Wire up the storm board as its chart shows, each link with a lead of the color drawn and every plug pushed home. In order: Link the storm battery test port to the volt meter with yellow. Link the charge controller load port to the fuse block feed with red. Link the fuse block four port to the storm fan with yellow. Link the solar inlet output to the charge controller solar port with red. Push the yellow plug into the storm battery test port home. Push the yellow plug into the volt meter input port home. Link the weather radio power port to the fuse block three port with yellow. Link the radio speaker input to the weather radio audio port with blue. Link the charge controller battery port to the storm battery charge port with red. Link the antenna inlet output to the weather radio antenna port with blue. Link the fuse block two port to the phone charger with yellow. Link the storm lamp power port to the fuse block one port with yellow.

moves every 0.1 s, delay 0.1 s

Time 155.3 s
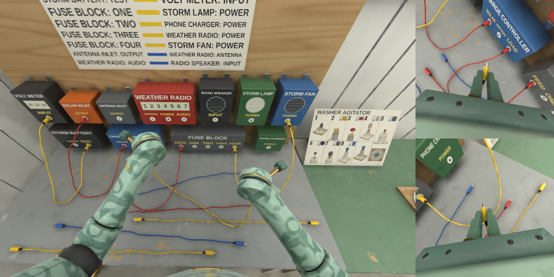C548 R550640321539582543574500433011e573617242 L442631342462582543574500567011e431613258 E500547

R457493524500483501500e491494529 L508482516500518500500
R464498527500483501500 L508482516500519500500
R471503530500483501500 L508482517500519500500
R480510533500482501500 L508481517500518500500
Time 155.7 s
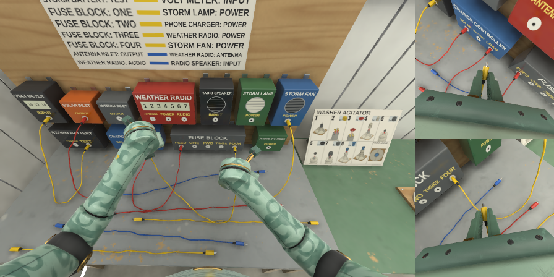C548 R532639334526581552590499456011e569613258 L446622350476582552591500540012e424608266 E500547

R488516535500481501500 L509481516500518499500e484487515
R496519537499482501500 L509482516500518499500
R498520537499482501500 L508482516500518500500
R499519534500484501500 L507484515500516500500
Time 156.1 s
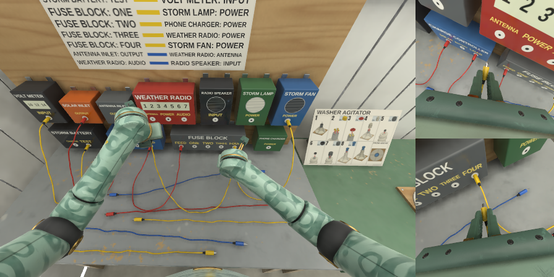C548 R528646349512582556598499481011e576606271 L449614357492582557599500515012e418602272 E500547

R500516529500486501500e511484520 L506486512500514500500
R500512522500489501500 L504489508501510499500
R501507514500493501500 L502493505501507499500
R501503507 L501496503
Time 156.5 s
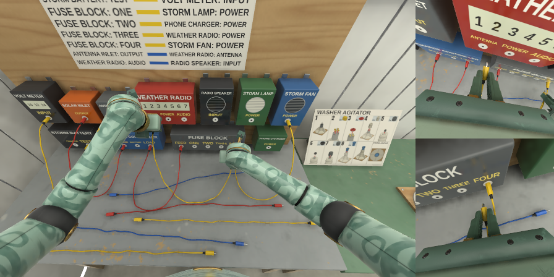C548 R527652359502582557600499497011e578601277 L451610361501582558600499498012e415599275 E500547

R501501502500499501500 L501498501500501500500
hold
hold
hold
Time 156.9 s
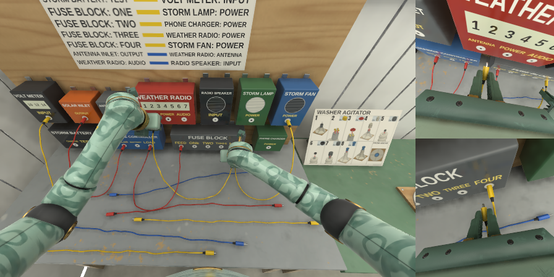C548 R527652360501582557600500498011e579601277 L452610361502582558600499498012e416599276 E500547

hold
hold
L500500499
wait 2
R495500502 L505500501496500500500
R489500505 L511500502492500500500
R482501509 L518501505487499501500
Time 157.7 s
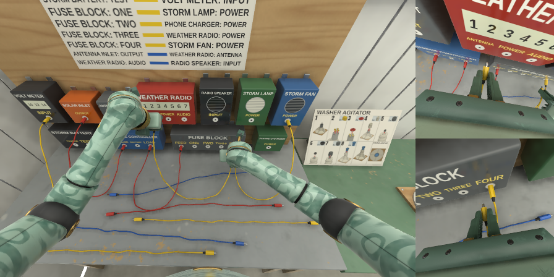C548 R525652361501582557600500498011e576600279 L454610362502585553600499498012e419598279 E500547

R478501512501500500500 L523501507484499501500
R480501512 L522500508486500501500
R486500511 L516499508490500500500
R493499511 L508499509495500500500
